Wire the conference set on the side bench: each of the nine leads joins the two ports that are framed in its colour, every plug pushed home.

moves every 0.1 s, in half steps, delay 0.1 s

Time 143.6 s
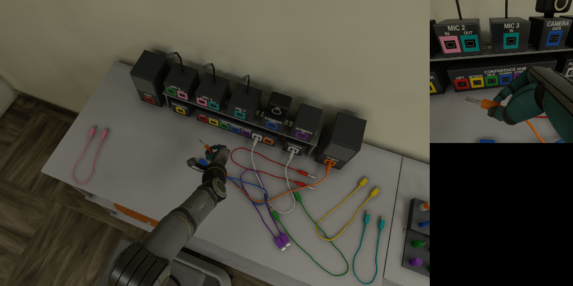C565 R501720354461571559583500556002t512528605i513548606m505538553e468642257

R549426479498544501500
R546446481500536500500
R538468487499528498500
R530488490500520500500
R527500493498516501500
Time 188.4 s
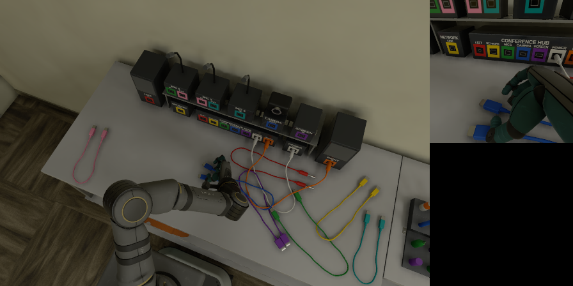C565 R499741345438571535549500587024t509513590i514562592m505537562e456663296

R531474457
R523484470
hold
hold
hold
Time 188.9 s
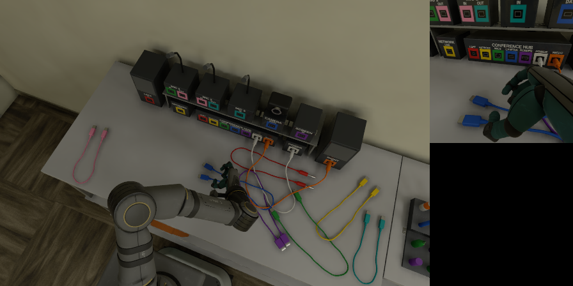C565 R504737339438570535549500587020t513517590i514562592m505537562e458661295

R500498500
hold
R496502505t500503500i500497500
R488510517
R475520534500502500500t501503500
R466530548500506500500i501497499
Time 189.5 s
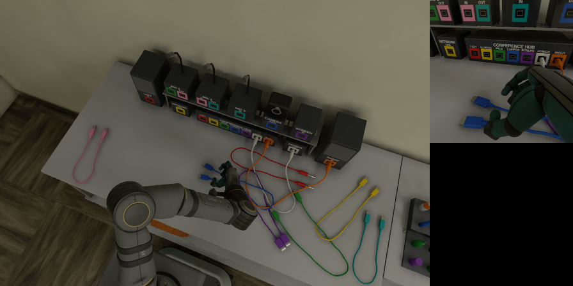C565 R502739341438570535549500587016t513519590i514559592m505537562e457662295

R464538552t501500500i500499500
R475540536500506500500i500498499
R487536520t499500500i500501500
R496526505t500501500
R498516501
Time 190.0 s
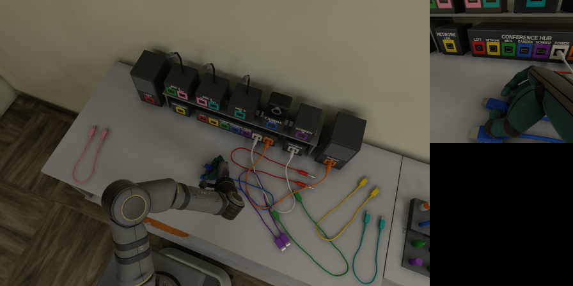C565 R496746349439570537552500585015t515520590i514558591m505537562e454665298

R500510500t499500500
Rt498502500i500498500
Rt497504501i500496501
Rt497504501i500496501
Rt497504500i500495500
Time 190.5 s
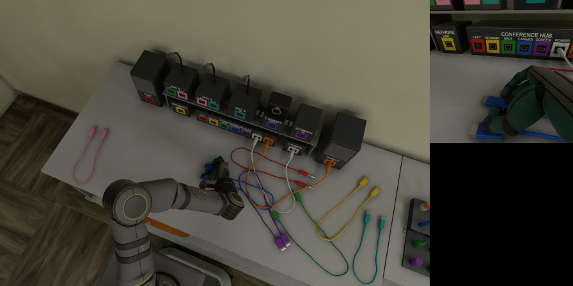C565 R497747348439570537552501585011t518522590i514555592m505537562e454666298

Rt497504500i501495500
Ri501494500
Rt497503500i501495500
Rt497504500i501495500
Rt497500499i500498499
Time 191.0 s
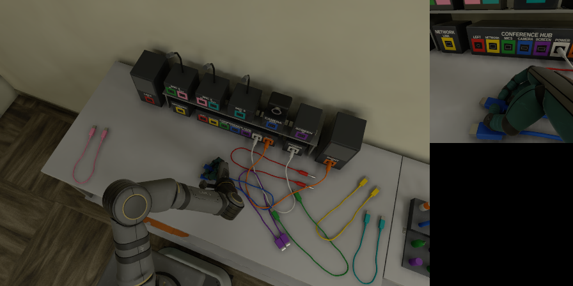C565 R496747348439570537553501585006t518524591i516549592m505537562e454666298

Rt497504498i500496497m500500498
Rt497508496i501493495m500500497
Rt498510496i502492495
Rt498510496i502491495m500500497
Rm500500497
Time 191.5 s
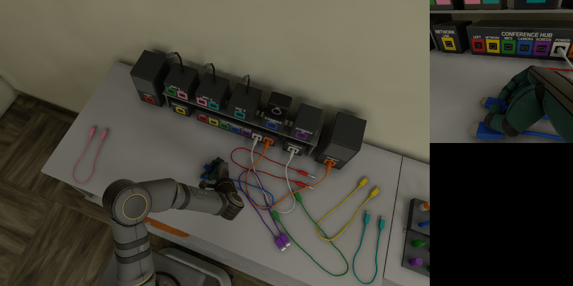C565 R496747349439570537553501585005t518525591i516549592m506537559e454666298

hold
Rm500500497
hold
hold
R501500502m500500498
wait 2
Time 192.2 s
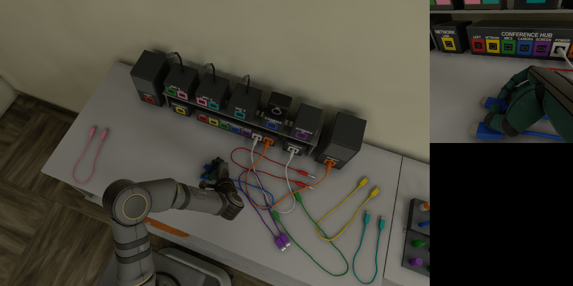C565 R496747349439570537553501585005t518525591i516549592m506537554e454666298

Rm500501498
hold
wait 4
Rt499506498i500495498
Rt500501500i500499500
Rt500499500i500501500
